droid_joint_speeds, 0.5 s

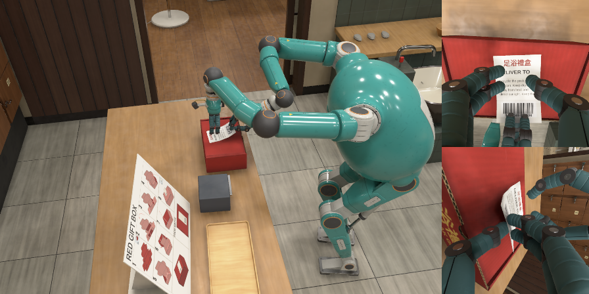R joints 126 31 -88 115 34 -92 106, 544 93 123, 85 16 -50, 49 10 87, 0, tips 0 -16 144, 12 -2 145, -12 0 146. L joints 123 50 -74 73 -85 96 -24, 617 118 127, 4 2 -100, 25 -97 -1, 26, tips 0 22 145, 12 -21 147, -12 -21 146. Torso joints 343. Base. Camera 367 1484 1218, 12 -75 -65, -99 -13 -4

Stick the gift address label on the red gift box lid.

[-0.01, 0.00, 0.00, 0.00, -0.01, 0.00, 0.00, 1.00, 0.000, 0.000, 0.000, 0.000, 0.000, 0.000, 0.000, 0.000, 0.000, -0.11, -0.02, -0.03, 0.05, -0.06, -0.11, 0.04, 0.79, 0.000, 0.000, 0.000, 0.000, 0.000, 0.000, 0.000, 0.000, 0.000, 0.000, 0.000, 0.000, 0.000]
